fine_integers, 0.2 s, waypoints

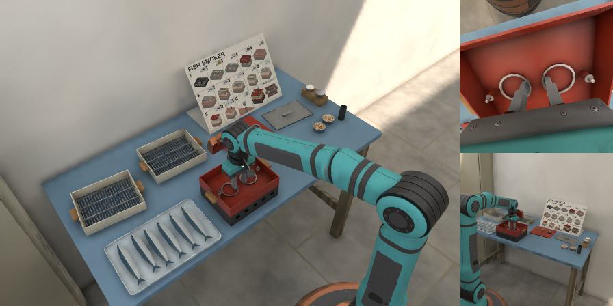R 586 220 872, 0 0 -100, -27 96 0, 34. Base. Camera -237 556 1933, 65 -24 -72, -38 -92 -3
58608,22012,87179,-4237,31099,-10,3416,0,0,0

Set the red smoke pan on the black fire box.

58583,21985,87057,-4240,31108,-18,4865,-10,17,-2
